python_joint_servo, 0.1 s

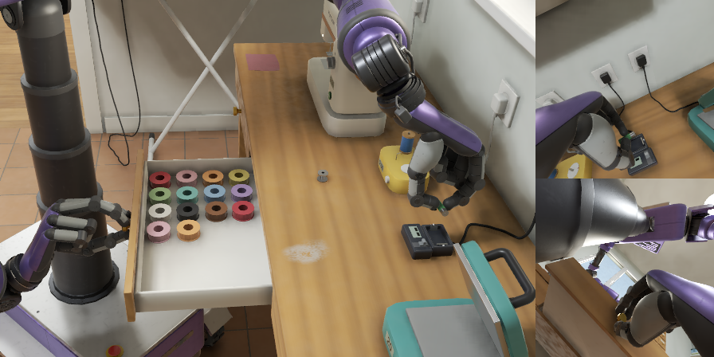R joints 18 24 -114 64 -130 -103 138, 287 -52 29, 73 68 3, -14 11 98, 16, tips 26 59 217, 42 100 219, 11 101 219, -17 75 98, -38 74 89. L joints 61 31 -71 88 26 -87 105, 902 290 203, 14 -15 -98, -66 -75 2, 0, tips 27 -65 195, 31 -98 198, 12 -79 110, -17 -75 98, -39 -74 89. Torso joints 543. Camera 1220 -735 996, -48 65 -59, 78 62 4
right.servo_j([0.320, 0.418, -1.997, 1.118, -2.260, -1.796, 2.402])
right.gripper.move(0.016)
right.move_thumb(0.026, 0.059, 0.217)
right.move_index(0.042, 0.100, 0.219)
right.move_middle(0.011, 0.101, 0.219)
right.move_ring(-0.017, 0.075, 0.098)
right.move_little(-0.038, 0.074, 0.089)
left.servo_j([1.056, 0.542, -1.232, 1.531, 0.458, -1.526, 1.832])
left.gripper.move(0.000)
left.move_thumb(0.027, -0.065, 0.195)
left.move_index(0.031, -0.098, 0.198)
left.move_middle(0.012, -0.079, 0.110)
left.move_ring(-0.017, -0.075, 0.098)
left.move_little(-0.039, -0.074, 0.089)
torso.move(0.543)

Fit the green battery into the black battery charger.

right.servo_j([0.321, 0.418, -1.997, 1.117, -2.263, -1.798, 2.401])
right.gripper.move(0.001)
right.move_thumb(0.025, 0.086, 0.208)
right.move_index(0.039, 0.086, 0.214)
right.move_middle(0.010, 0.089, 0.214)
right.move_ring(-0.018, 0.076, 0.097)
left.servo_j([1.043, 0.537, -1.237, 1.509, 0.434, -1.503, 1.837])
left.move_thumb(0.028, -0.070, 0.193)
left.move_index(0.032, -0.092, 0.195)
left.move_middle(0.012, -0.079, 0.109)
left.move_ring(-0.018, -0.076, 0.098)
left.move_little(-0.038, -0.074, 0.089)
